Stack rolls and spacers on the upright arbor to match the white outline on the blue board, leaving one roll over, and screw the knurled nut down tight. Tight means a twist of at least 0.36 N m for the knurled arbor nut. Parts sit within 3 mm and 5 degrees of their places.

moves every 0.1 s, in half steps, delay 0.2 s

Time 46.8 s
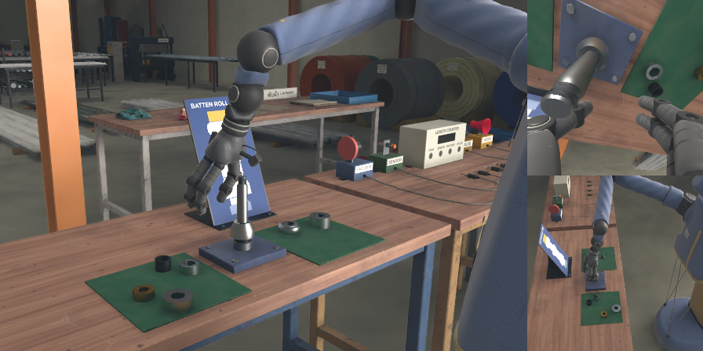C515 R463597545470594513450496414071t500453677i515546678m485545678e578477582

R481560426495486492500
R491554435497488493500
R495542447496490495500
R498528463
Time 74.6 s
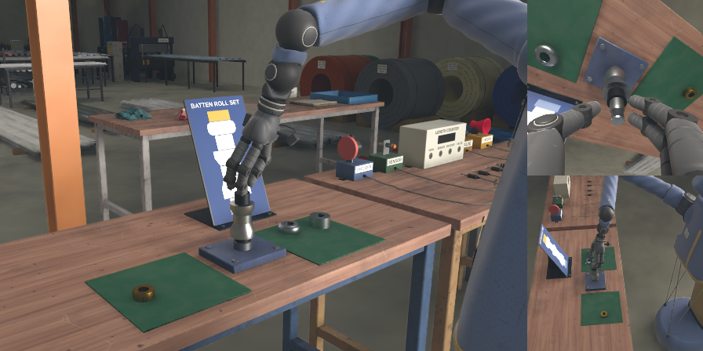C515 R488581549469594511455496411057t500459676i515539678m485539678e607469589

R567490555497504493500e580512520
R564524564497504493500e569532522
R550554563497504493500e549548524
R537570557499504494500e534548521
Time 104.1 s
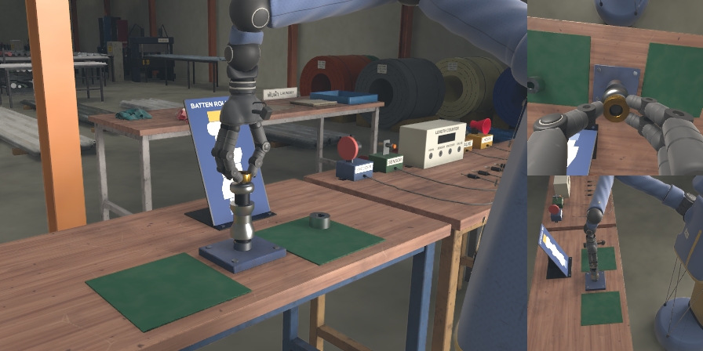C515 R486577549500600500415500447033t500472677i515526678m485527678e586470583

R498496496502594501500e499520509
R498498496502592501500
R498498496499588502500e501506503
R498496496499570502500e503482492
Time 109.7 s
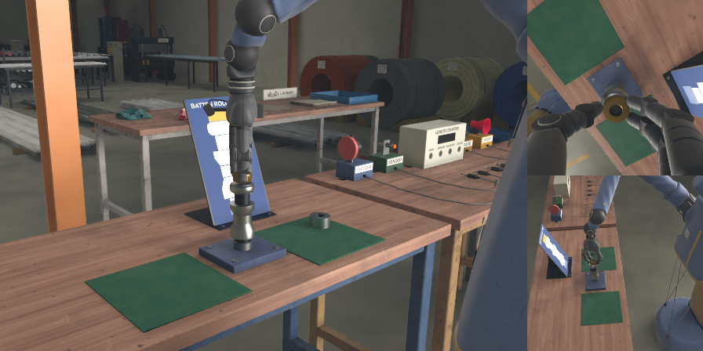C515 R485577548499600500507500600036t500470677i515527678m485529678e584439562

R500498496500598500500i500494499m500493499
R499498497500598500500t500510497i500493498e498530522
R499498497500598500500m500492498
R499498497500600500500
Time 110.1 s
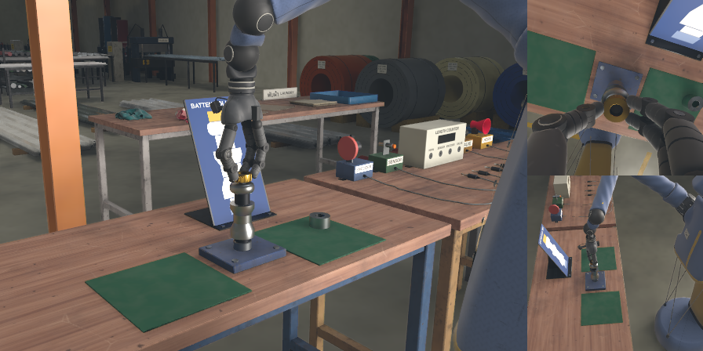C515 R485577548499600500573500568033t500472676i515527677m485528678e585446568

R499498497500598500500
R499498497500598500500e498528518
R500498496500598500500
R500496496500596500500
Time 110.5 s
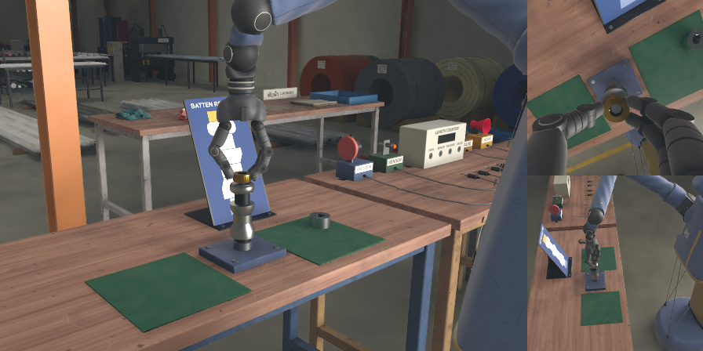C515 R485577549500600500600500498033t500472676i515526677m485527678e586452573

R499498497500596500500e499530516
R500498496500594500500
R500496496500594500500
R500498496500596500500e498526515
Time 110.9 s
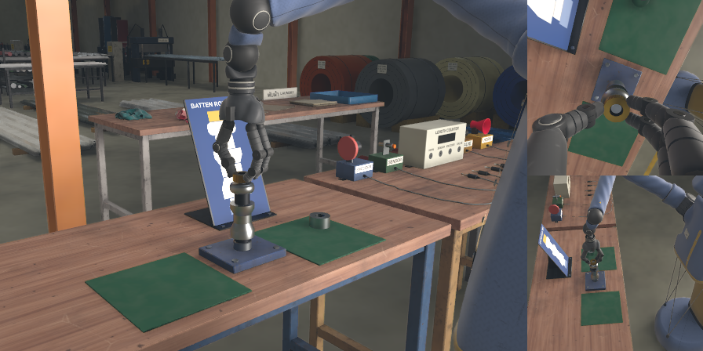C515 R485577549500600500573500431033t500472676i515526677m485527678e586458577

R499498494500594500500
R499498494500592500500
R499498494500594500500e500524512
R500496496500594500500
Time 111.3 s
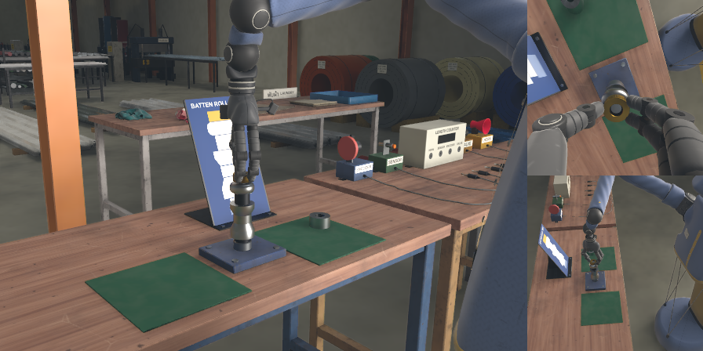C515 R486577549500600500509500400033t500472676i515526677m485527678e587464580

R499496494500594500500
R498498496500594500500e498524511
R498496496500594500500
R499496494502596501500
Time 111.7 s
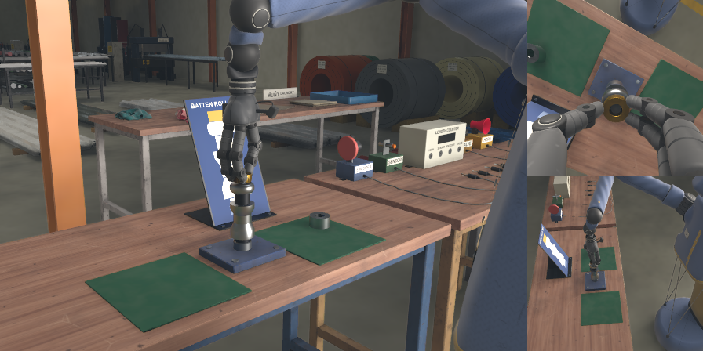C515 R486578549500600500441499419033t500471676i515526677m485527678e587468582

R498498496502596501500e497522508
R498496496500594500500
R498496496500594500500e497520508
R498498496500592500500e499494497
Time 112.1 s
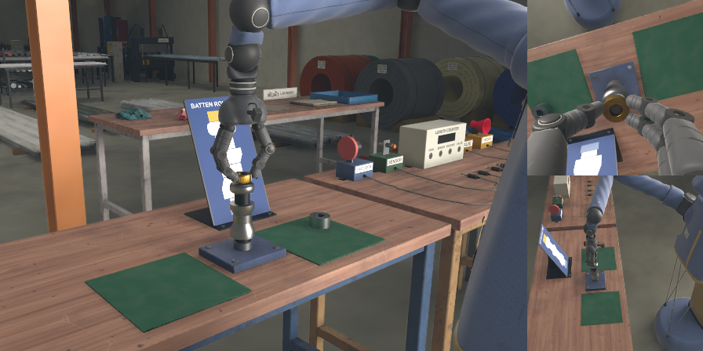C515 R486578548499600500402500479033t500471676i515526677m485527678e587472584

R498496496500588500500e502484494
R499496497500570500500
R499496497500536500500
hold
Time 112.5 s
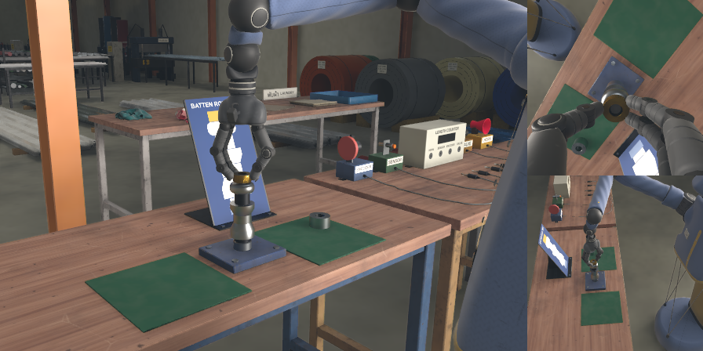C515 R486578548500600500411500545033t500471676i515526677m485527678e586471583

hold
R500496496502494501500t500509498i500495499m500495499e500488496
R500496496502490501500t500503500i500498500m500498500e501480491
R499496497500478500500t500499500i500501500m500501500
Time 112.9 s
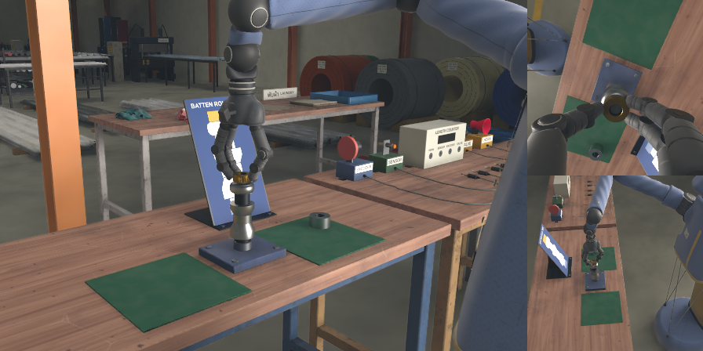C515 R486578548500600500415500553033t500471676i515526677m485527678e586470583

R501498498500464500500t500498500i500502500m500502500
R501498498500440500500t500497500i500503500m500503500e499488494
R501498498500418500500t500497500i500503500m500504500
R499496497500410500500t500497500e498484492
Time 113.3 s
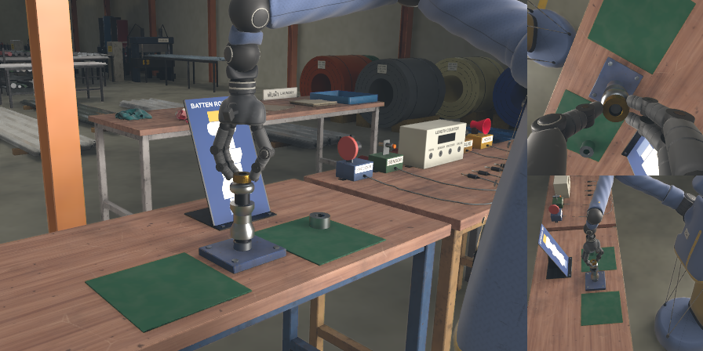C515 R486578548500600500406500533037t500469677i515528678m485528678e587467582

R501496498500408500500
R501496498500406500500i500502500m500502500e499480490
R501498498500406500500i500503500
R499498497500404500500e496480488
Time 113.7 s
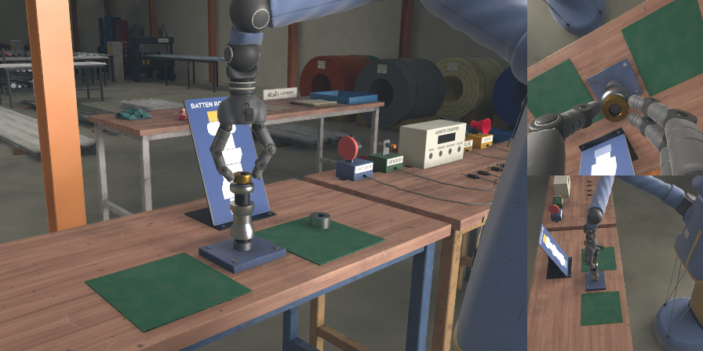C515 R486578549500600500406500465043t500466677i515530678m485532678e587462579

R499498497500404500500
R499496497502402501500
R499496497502402501500e497480486
R499496497500402500500
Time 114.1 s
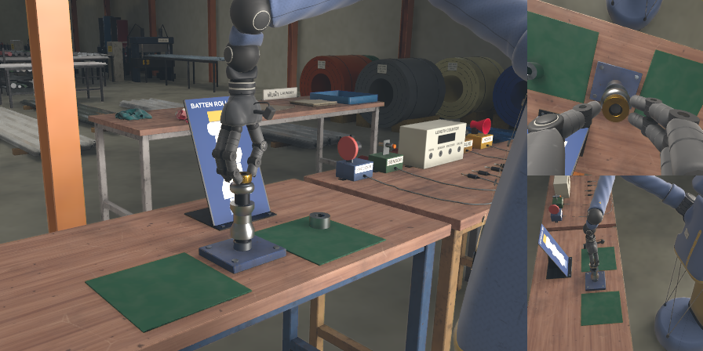C515 R485578549500600500454500411045t500466677i515533678m485533678e587458577

R499496497500404500500e495476482
R499498497500404500500
R499496497500404500500
R499498497500404500500e493478481
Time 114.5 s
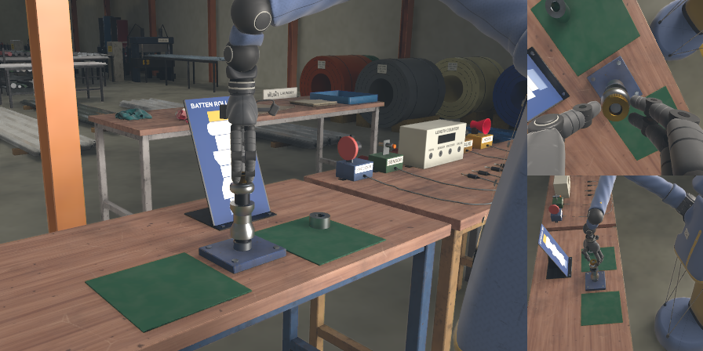C515 R485578549500600500528500404045t500466677i515533678m485533678e586452572

R498498496502404501500
R500496496502404501500
R502496497500404500500e494476480
R500496496500402500500
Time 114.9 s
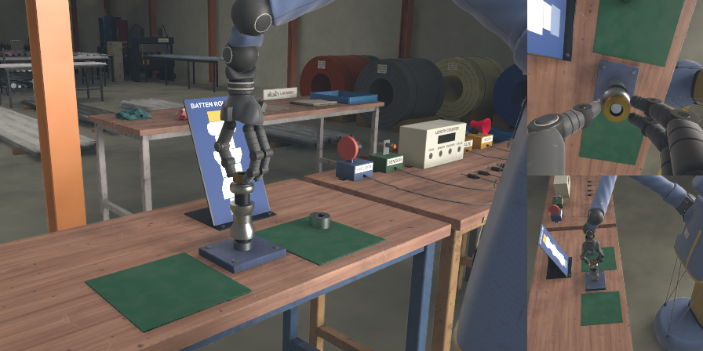C515 R485578549500600500585500448045t500466677i515533678m485533678e585446568

R499496494500402500500
R500498496500404500500e492476476
R501496498500404500500
R502496497500402500500
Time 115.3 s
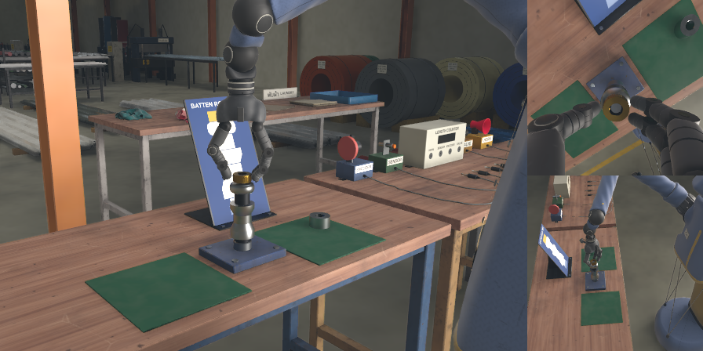C515 R485578548500600500598500520045t500466677i515533678m485533678e583439562

R500496496500402500500e491476473
R502498497500404500500
R500496496500404500500
R500496496500406500500e489476472
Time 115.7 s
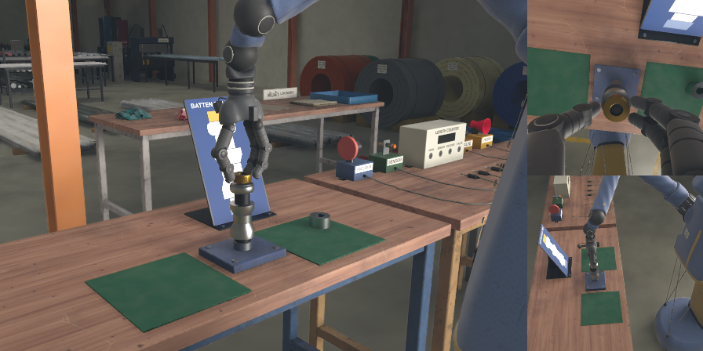C515 R485578548500600500558500581045t500466677i515533678m485533678e582433555

R502498497500406500500
R502496497500416500500
R502498497500452500500e498500499
R501498498500484500500
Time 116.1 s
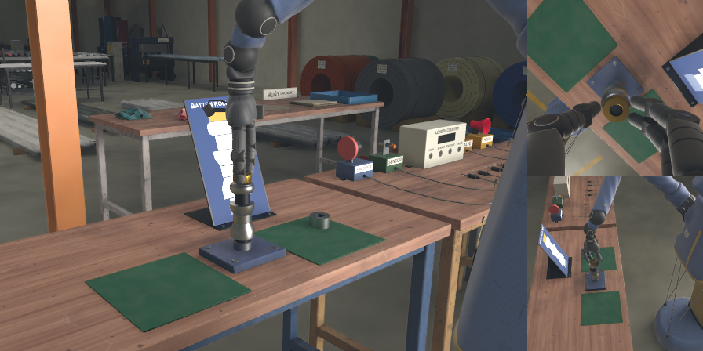C515 R485578548500600500490500600045t500466677i515533678m485533678e580428549

hold
hold
R500496496500504500500t500505500i500496500m500495500e501512513
Ri500490500e505518522
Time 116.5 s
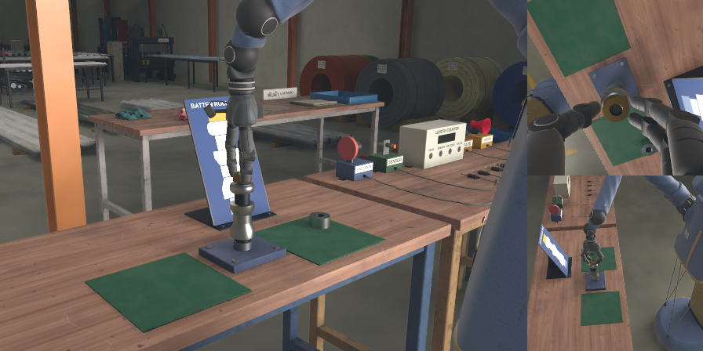C515 R486578548500600500476500597045t500466677i515533678m485533678e580428549

R501498498500504500500t500505500m500495500e504520524
R499498497500506500500t500505500i500496500m500495500e502520523
R500498496502510501500t500501500i500502500m500495500e502522523
R500498496502518501500i500499500m500499500e506530532
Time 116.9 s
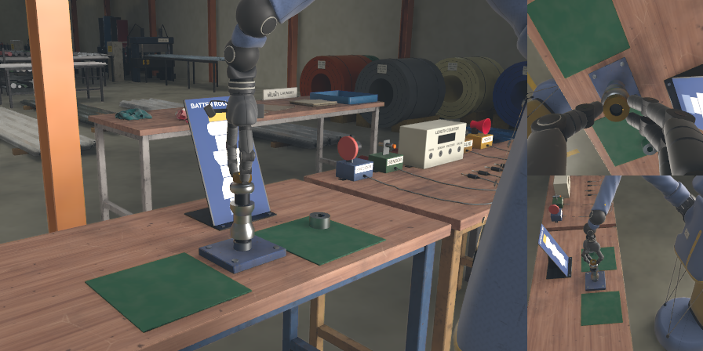C515 R485578548500600500479500598036t500470677i515527678m485528678e581431553

R499498497500548500500t500505498i500495499m500497499e508554555
R499498497500582500500t500508497i500491498m500494498
R499500497500596500500t500509497m500492497
R499498494500598500500t500510497
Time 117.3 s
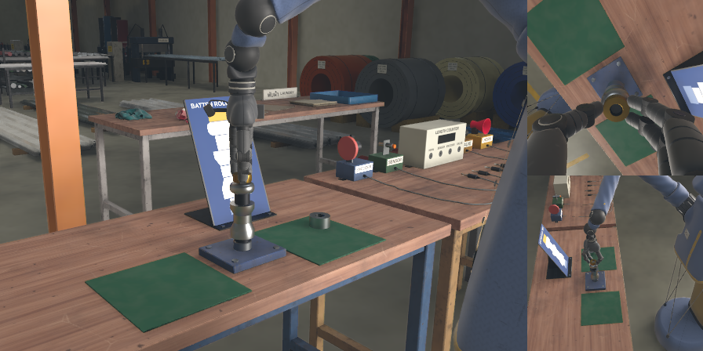C515 R485577548500600500507500600034t500471677i515527678m485528678e584439563

R500498496500598500500t500511497i500492498m500492498
R499498497500598500500t500510497e499532523
R499498497500600500500
R500498496500598500500
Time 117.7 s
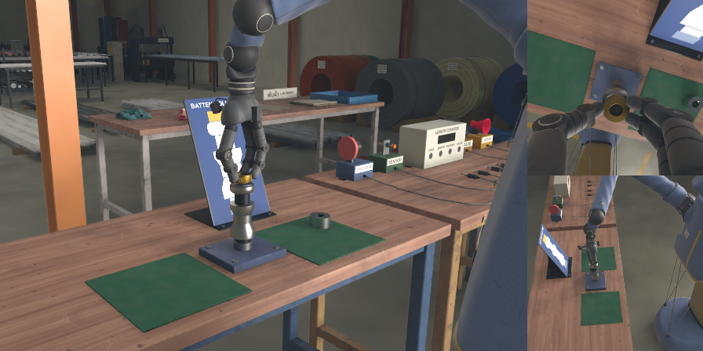C515 R485578548499600500574500568033t500472676i515526678m485527678e585446569

R499498497500598500500e500532522
R499498497500598500500
R500498496500598500500e500530519
R500498496500598500500
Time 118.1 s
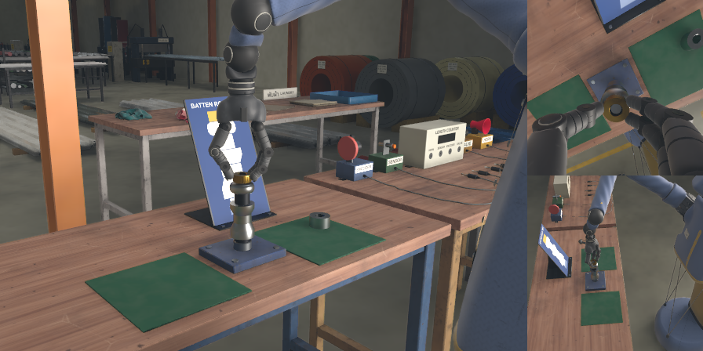C515 R485578549500600500600500499033t500472676i515526678m485527678e586453573

R500498496500594500500
R500498496500594500500e499528516
R500498496500594500500
R500498496500594500500e500526514
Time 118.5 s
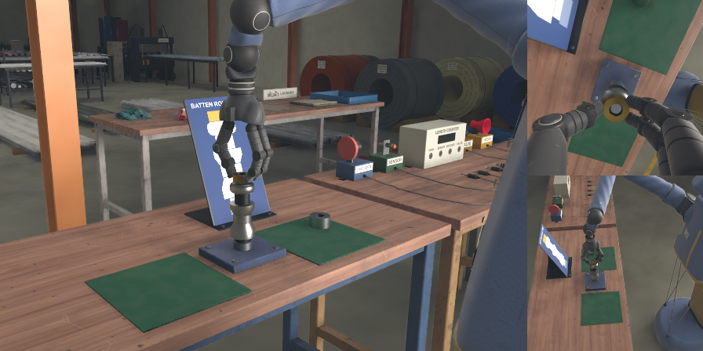C515 R485578549500600500573500431033t500471676i515526678m485527678e586458577

R500498496500594500500
R500498496502596501500
R499498494502594501500e500524512
R500498496500592500500
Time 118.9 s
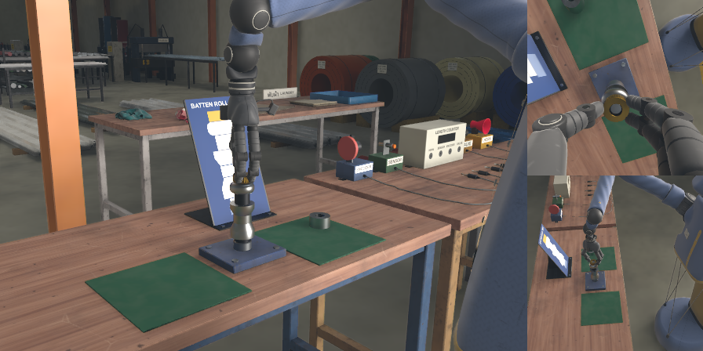C515 R486578549500600500508500400033t500471676i515526678m485527678e587464580

R499498494500594500500e498524511
R499498497500594500500
R500498496500594500500e498524511
R500498496500596500500
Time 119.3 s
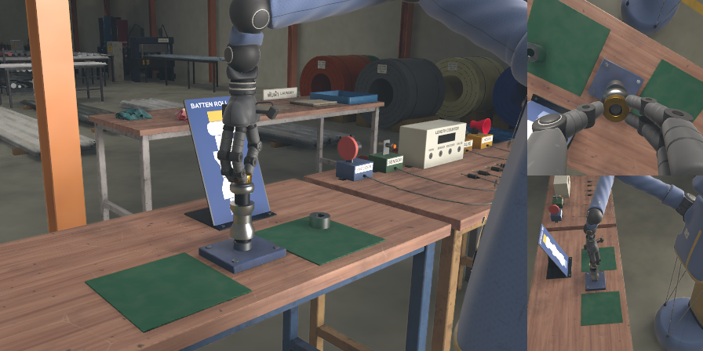C515 R486578549500600500441500419033t500471676i515526678m485526678e587468582

R500498496500596500500e499522509
R499498494500592500500
R499498494502594501500
R500498496500592500500e498498499
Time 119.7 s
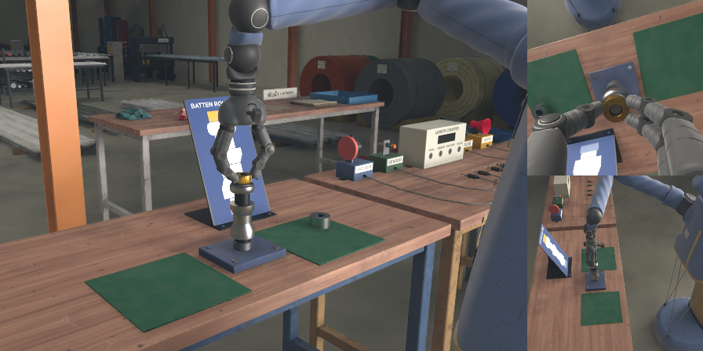C515 R486578548500600500402500479033t500471676i515526678m485526678e586472584

R500496496500590500500e500480493
R500498496500570500500
R499496497500534500500
hold
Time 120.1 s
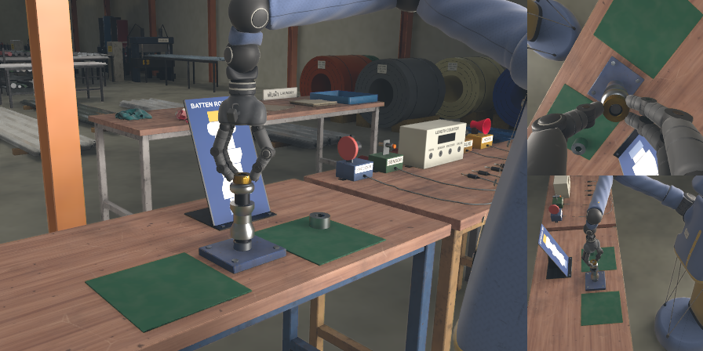C515 R486578548500600500411500545033t500471676i515526678m485527678e586471583

Rt500509498i500493498m500494498
R500496496500500500500
hold
hold
R500498496502496501500t500505499i500496499m500496499e500490496
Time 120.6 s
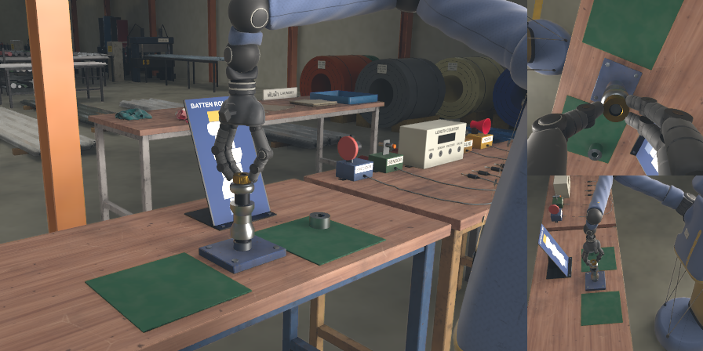C515 R486578548500600500415500553033t500471676i515526678m485527678e586472584

R500498496502490501500t500501500i500499500m500499500e501482491
R500498496500480500500t500498500i500501500m500502500
R499498497500466500500t500497500i500503500m500503500
R499498497500440500500t500496500i500503500m500504500e498492496
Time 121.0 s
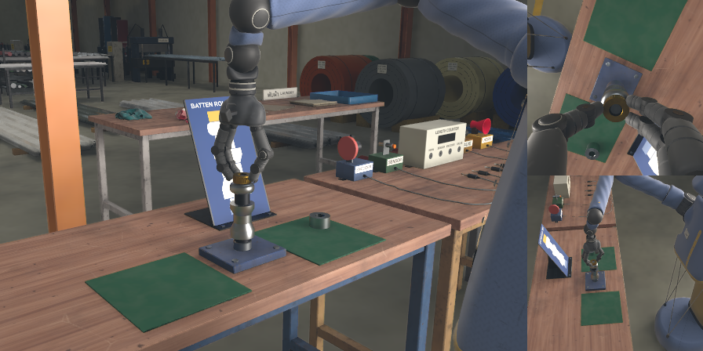C515 R486578548500600500411500546035t500470677i515527678m485528678e587469582

R501498498500418500500t500495500i500506500m500505500
R501496498500408500500e501480491
R501496498500406500500t500499500
R501496498500406500500e499482490
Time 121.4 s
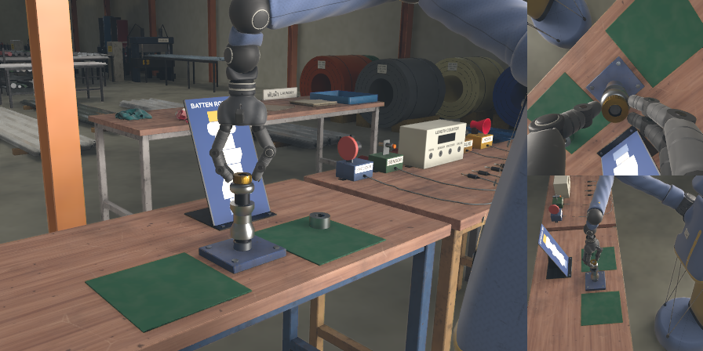C515 R486578548500600500400500491045t500465677i515532678m485533678e587465581

R500498500500406500500
R498498499502406501500e498480489
R499498497502404501500
R500496496500404500500e496480488
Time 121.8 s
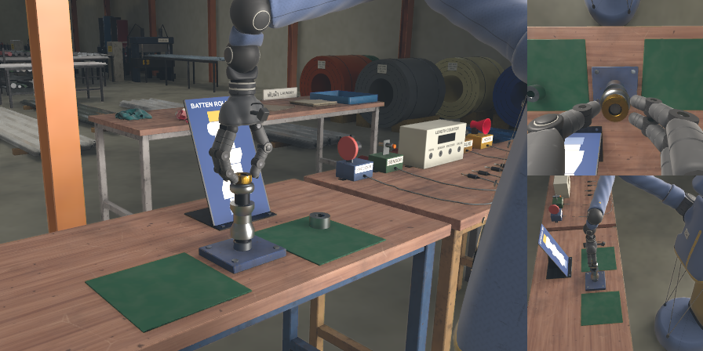C515 R486578549499600500432500427046t500465677i515533678m485534678e587460578

R501498498501404498500
R499496497500404500500e495480485
R499496497500404500500
R499496497500404500500e495478482
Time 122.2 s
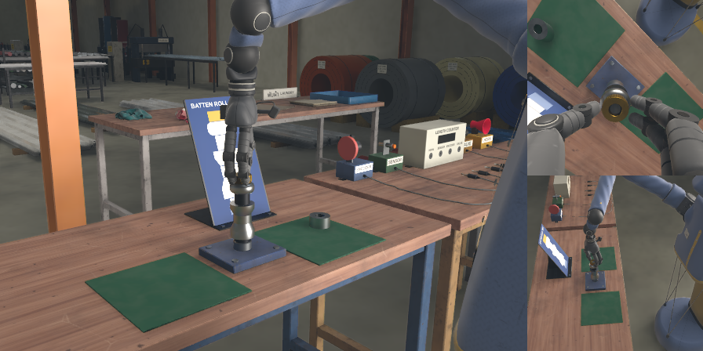C515 R485578549500600500500500400046t500465677i515533678m485534678e586455575

R498496496500404500500
R499496497502404501500
R499498497502404501500e495476482
R500498496500404500500
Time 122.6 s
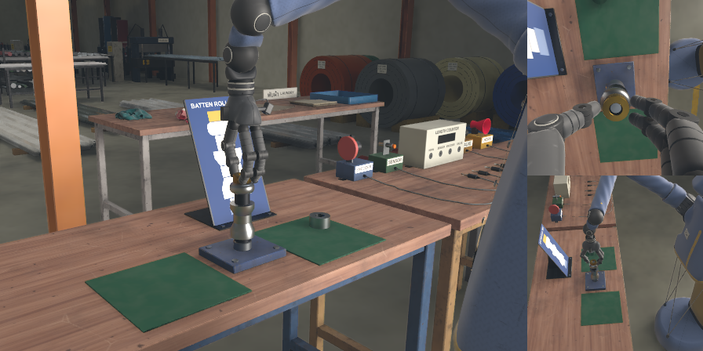C515 R485578549500600500568500426046t500465677i515533678m485534678e585449571

R500496496500402500500e492476479
R499496497500404500500
R500496496500404500500
R500498496500404500500e492476476
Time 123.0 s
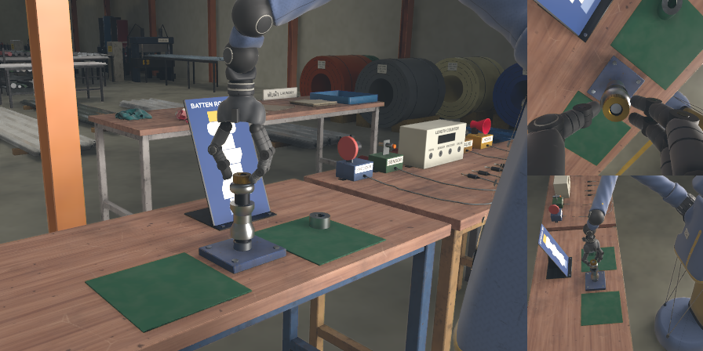C515 R485578548500600500600500492046t500465677i515533678m485534678e584443565

R500496496500404500500
R500496496500404500500
R502496497500404500500e493476474
R502498497500402500500
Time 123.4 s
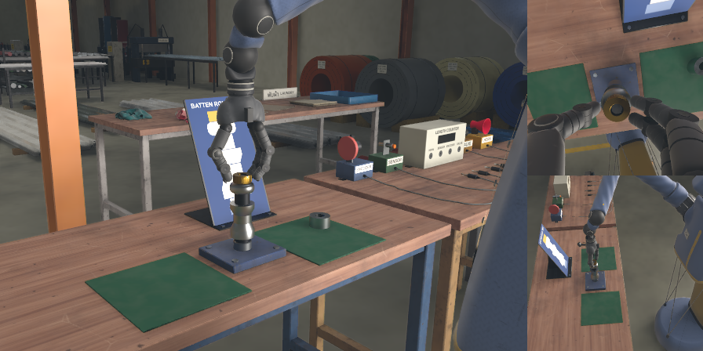C515 R485578548500600500579500561046t500465677i515533678m485534678e582437559

R503498495500404500500
R502496497500404500500e490476470
R501496498500406500500
R499496497500416500500
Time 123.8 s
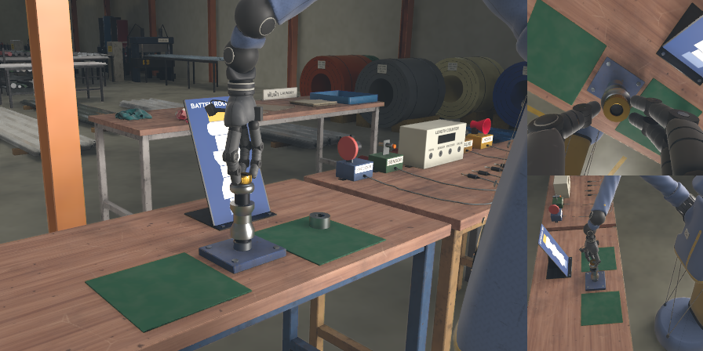C515 R485578548500600500517500599046t500465677i515533678m485534678e581430552

R500498496500450500500e497500498
hold
hold
hold
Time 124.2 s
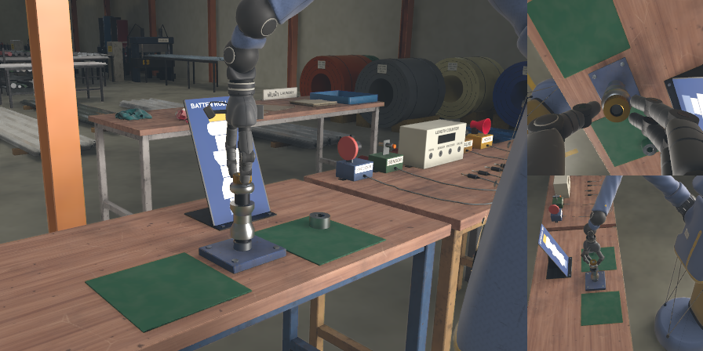C515 R485578548500600500477500597046t500465677i515533678m485534678e580428549

R499496497500502500500t500505500i500495500m500495500e500510512
R499496497500504500500t500512500i500488500m500488500e503516521
R501498498500506500500t500509500i500492500m500492500e503520525
R502498497500506500500t500507497i500494498m500494498e503522525
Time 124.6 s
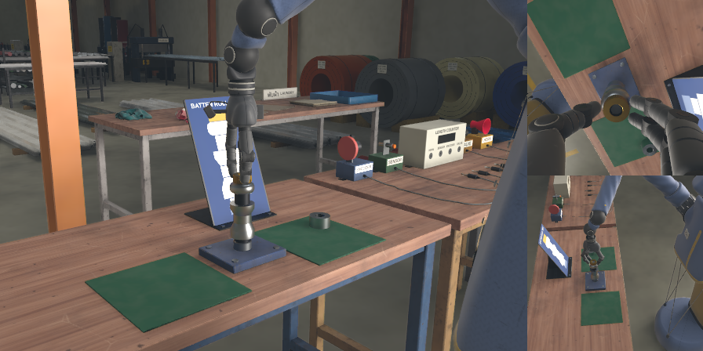C515 R485578548500600500478500598038t500470677i515529678m485530678e581430551

R500498496500508500500t500518493i500488495m500487495e504522524
R499500497502516501500t500529487i500479491m500478491e504532531
R498498496502548501500t500524491i500482494m500482494e514568568
R499496497500580500500e517596589
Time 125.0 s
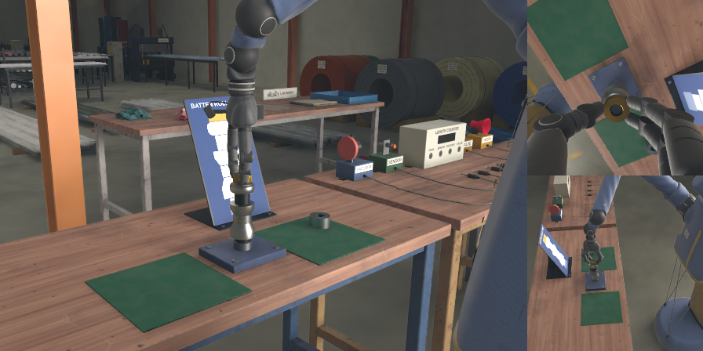C515 R485578548500600500486500599032t500472676i515526677m485527678e582434557

R498496499500594500500t500525489i500480493m500480493
R499496497500596500500t500528487i500478492m500478492
R498496496500596500500
R499496497500594500500
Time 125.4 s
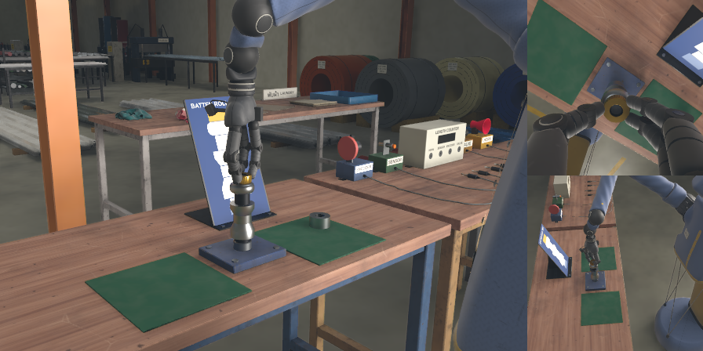C515 R485578548499600500550500586031t500473676i515526677m485527677e585449570

R501496498500596500500
R501496498500596500500e500528519
R500496496500594500500
R500496496500594500500
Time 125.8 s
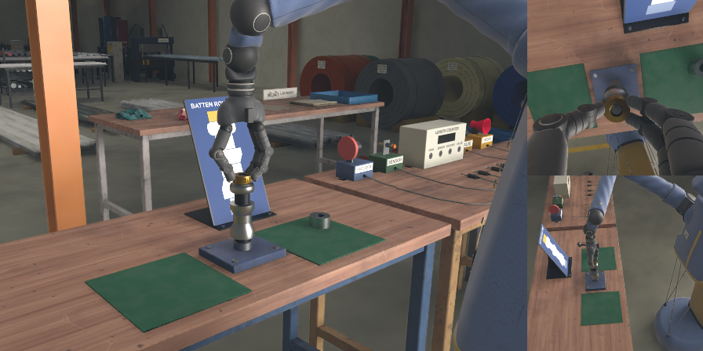C515 R485578549500600500595500530031t500473676i515526677m485527677e586455575

R500496496500592500500e501516510
R500496496500588500500e501506503
R500496496502584501500
R500496496502590501500e501522513
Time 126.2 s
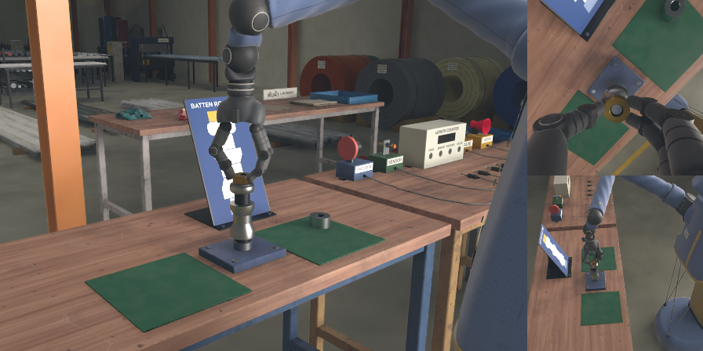C515 R485578549500600500592500462031t500473675i515526677m485527677e586458576

R500496496499594502500
R500496496499596502500
R502496494500596500500e500524512
R500496493500596500500
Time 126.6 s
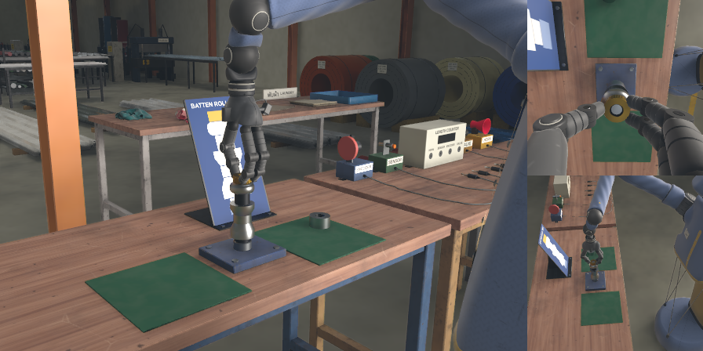C515 R485578549500600500545500411031t500473676i515526677m485527677e587464580

R499496494502592501500e498522511
R499496494502576501500e498498499
R499496494500556500500e496482491
R499496494500546500500
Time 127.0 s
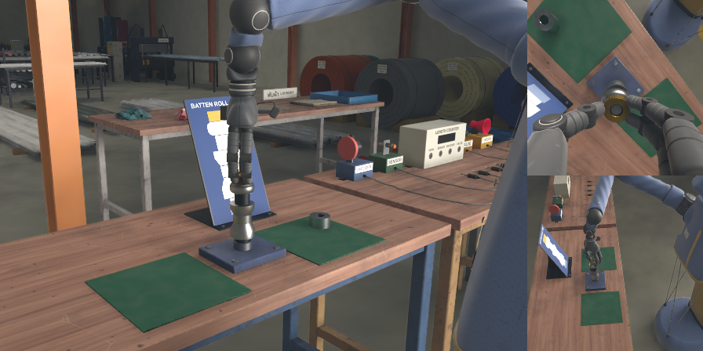C515 R486578549500600500480500402031t500473676i515526677m485527677e587465581

R499496494500542500500e498494496
R498496496500542500500e499480487
R498496496502544501500
R499496494502542501500e499504502
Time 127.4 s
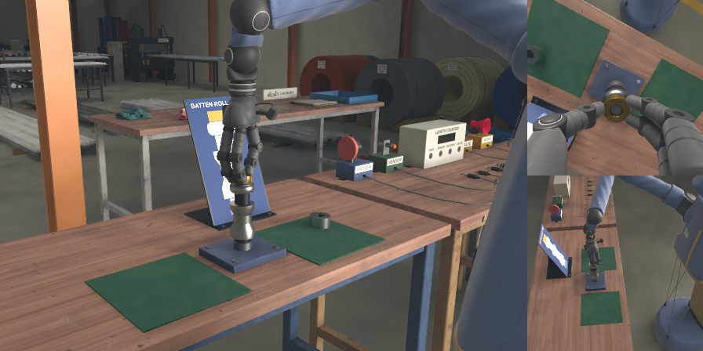C515 R486579549500600500447500415031t500473675i515526677m485527677e586462579

R498496496500542500500
R498496496500544500500
R498496496502542501500
R498496496502542501500e498510503
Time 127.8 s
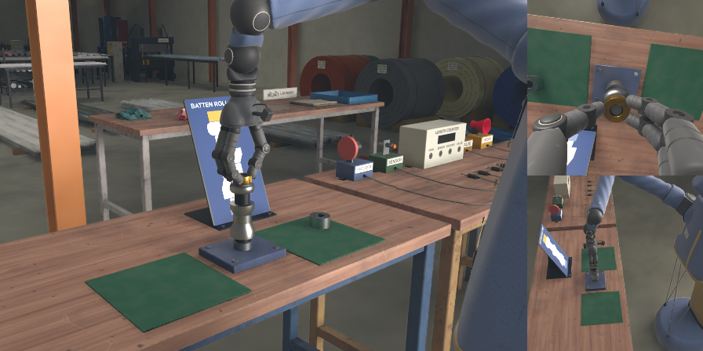C515 R486579549500600500422500437031t500473675i515526677m485527677e587463580

R498496496500544500500e498496496
R498496496500544500500e498480489
R498496496500542500500
R498496496500542500500e499504502
